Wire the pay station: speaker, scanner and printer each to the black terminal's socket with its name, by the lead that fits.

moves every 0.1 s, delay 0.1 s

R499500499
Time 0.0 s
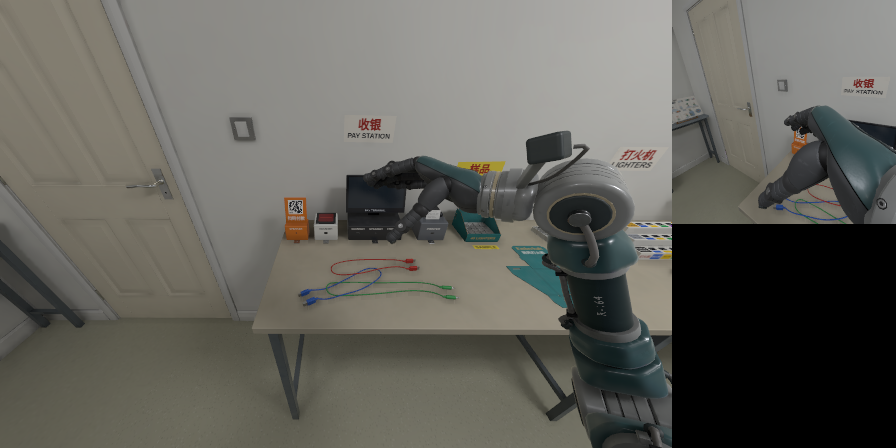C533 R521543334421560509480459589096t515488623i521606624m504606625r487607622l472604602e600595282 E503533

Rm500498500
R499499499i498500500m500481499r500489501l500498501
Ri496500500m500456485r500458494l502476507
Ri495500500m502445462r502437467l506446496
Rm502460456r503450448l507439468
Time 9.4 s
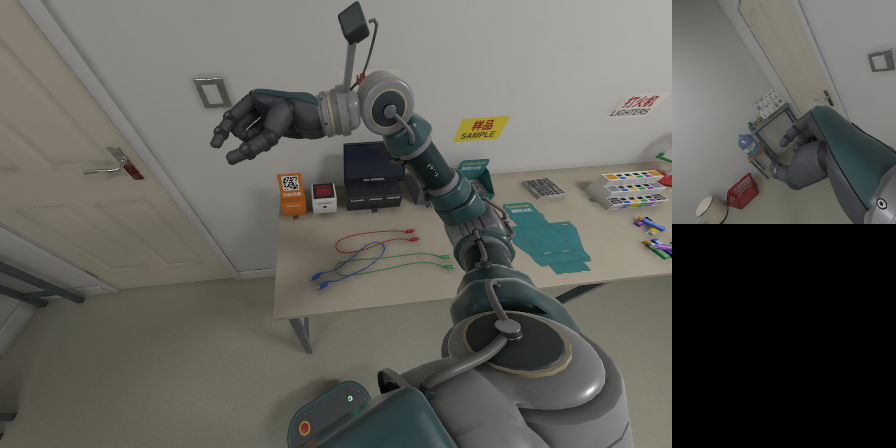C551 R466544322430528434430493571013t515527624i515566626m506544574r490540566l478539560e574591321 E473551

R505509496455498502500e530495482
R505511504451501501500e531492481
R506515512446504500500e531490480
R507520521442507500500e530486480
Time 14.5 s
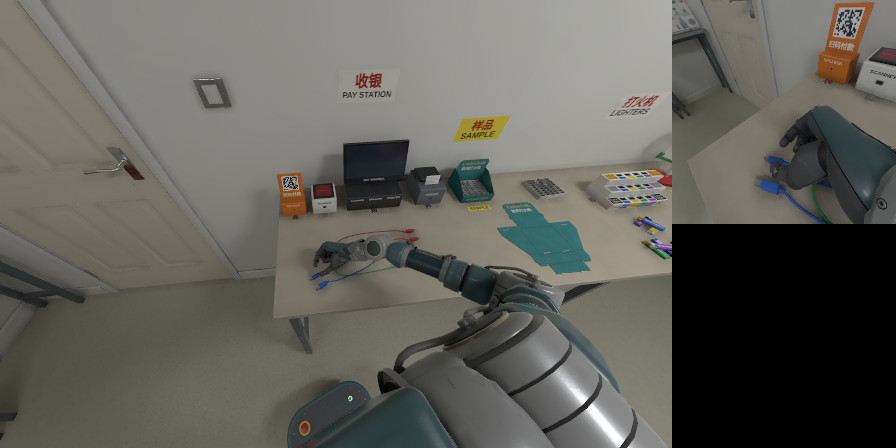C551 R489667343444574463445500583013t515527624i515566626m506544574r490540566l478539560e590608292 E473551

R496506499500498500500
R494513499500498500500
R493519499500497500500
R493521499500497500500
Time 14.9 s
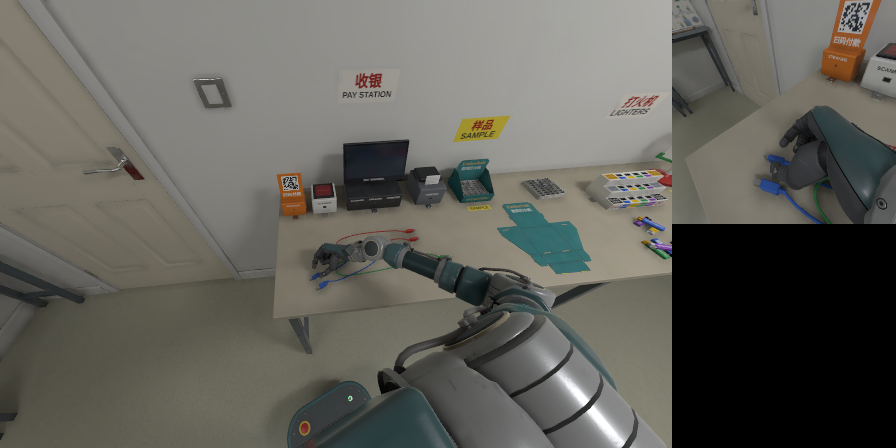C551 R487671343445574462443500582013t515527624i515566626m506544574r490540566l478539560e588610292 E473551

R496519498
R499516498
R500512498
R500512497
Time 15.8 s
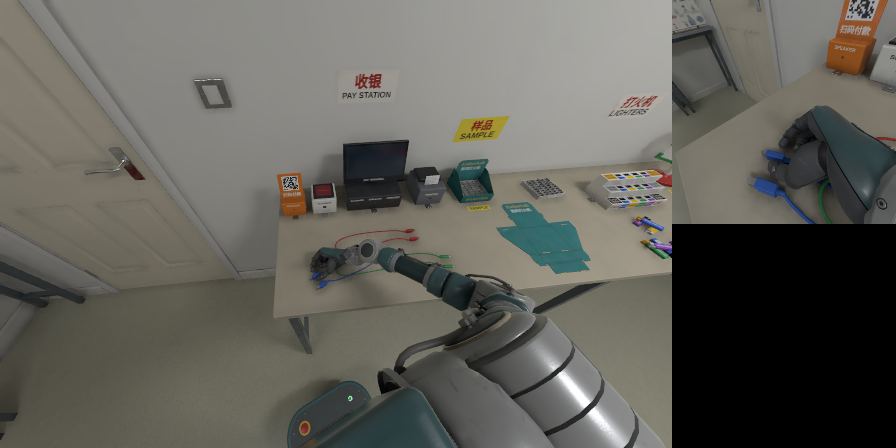C551 R485677345445574461441499581011t519527624i516564624m506543574r490540566l478539560e582615292 E473551

R501509496t497510498i500494499m500500497r500500497l501500498
R501506496t498516495i501487496l501500497
R501504496t498518494i501483495m500500497r500500497
R501501496t498510497i501490497m500500497r500500497l501500497
Rt498500501i500499501m500500497r500500497
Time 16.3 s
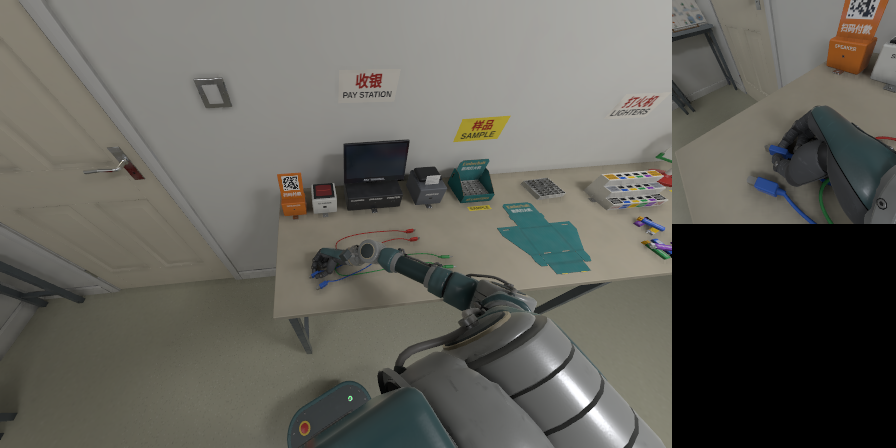C551 R486677344445574461441499581000t518538621i516557622m506544571r490540563l479539557e583615291 E473551

R501501497t498491503i499508503m500500497r500500497l500500498
Rm500500497r500501498l500501498
Rm500501500r500501500l500501500
Rm500500503r500501502l500500502
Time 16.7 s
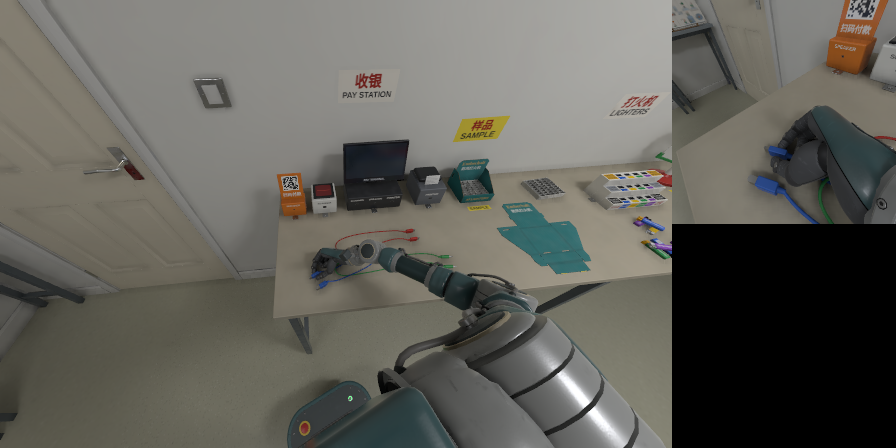C551 R486677344446574461441500581004t517533624i516560624m506544567r490541560l479540554e583615291 E473551

R500502498m500500504r500500503l500499503
R501502499
R501501500500501499500t498502500i499499500m500500502r500500502l500500502
R502500500t498506499i500495499m500500499r499500500l500501500
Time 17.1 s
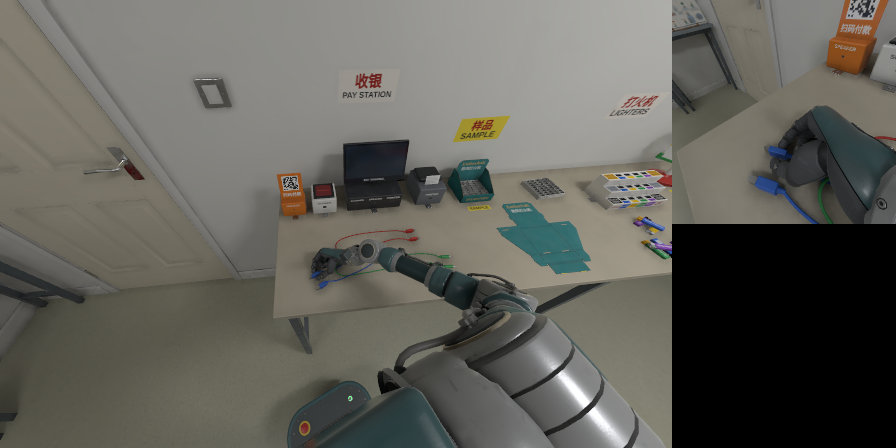C551 R486677344446574460441500581007t517531624i516562625m506544571r490541563l479539557e583615291 E473551

R502500501t498508498i500493498m500500497r500500497l501501498
R501500500500501500500t499507498
Rm500500497l501501498
Rt499502500i500499500m500500497r500500497l500500498
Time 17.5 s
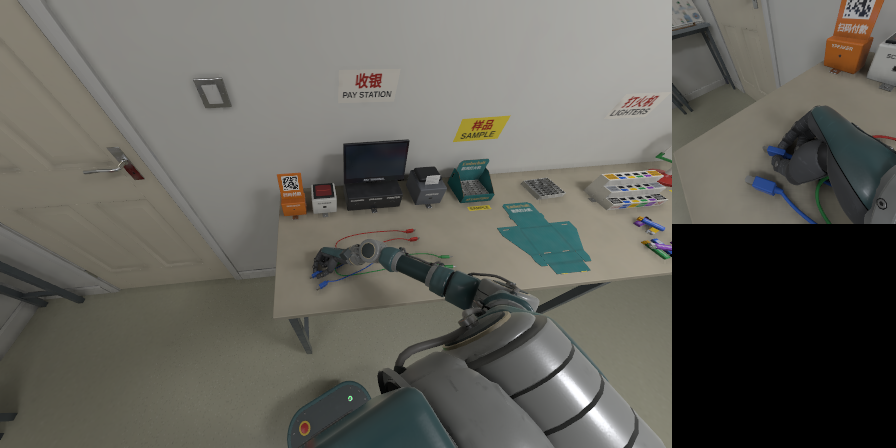C551 R486677344445574461442500582000t517536623i516557624m506544568r490541561l479540555e584614291 E473551

Rt499500500r499501498l500500498
Ri500500501m500500499
Ri500499500m500500501r500501501l500500501
Rt499501500
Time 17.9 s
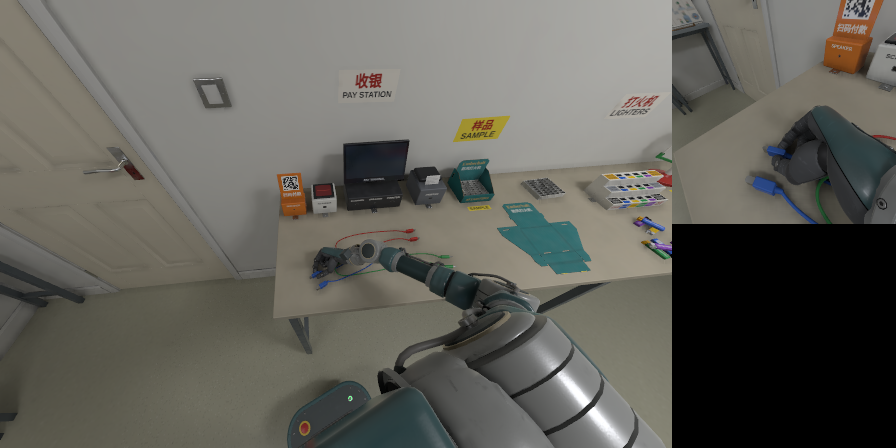C551 R486677344445574461442500582000t516535623i516558625m507544566r490541559l479540553e584614291 E473551

Rt499502500
Rm500500501
Ri500498500
Rt499503499i500497499
Ri501496499m500500499l500500499
Rt500506498i501493498r499500499
Rt500512496i502488496m500501498r499500498
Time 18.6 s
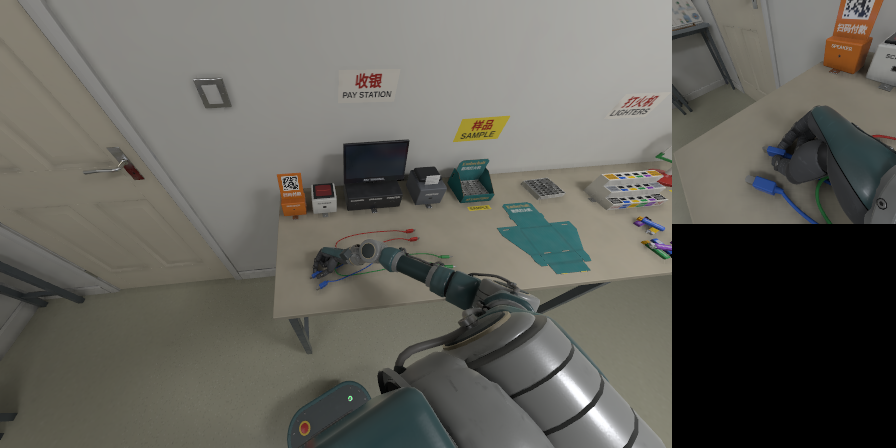C551 R486677344445574461442500582000t516536624i516557625m507544567r490542560l478540554e584614291 E473551

R500499499t501517493i503484493m500501498r500501498l500501498
R500495499t500511497i501491497m500501497r500501498
R499490499t500506498i501494498r500501498l500501498
R499480499
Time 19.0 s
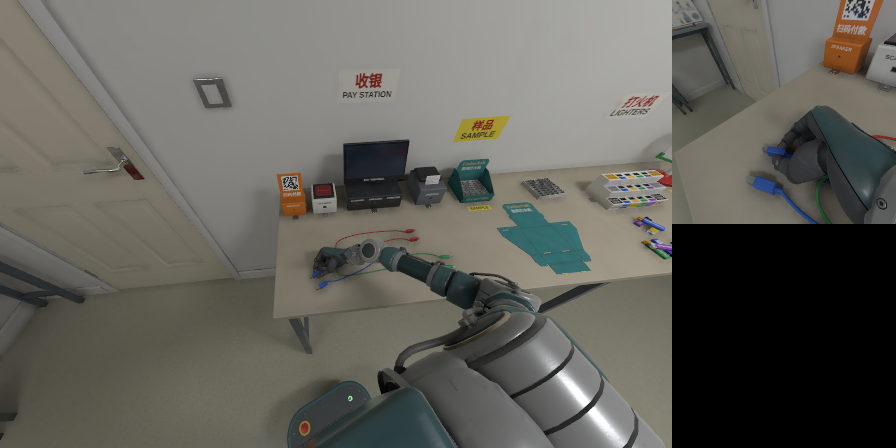C551 R487676344445574461442500582000t516537623i516557624m507545564r490543557l478541552e584614291 E473551

R500473499502500499500
R501473500505499497500t501508498i501493498m500500499
R501478500508497495500
R502484501512495491500
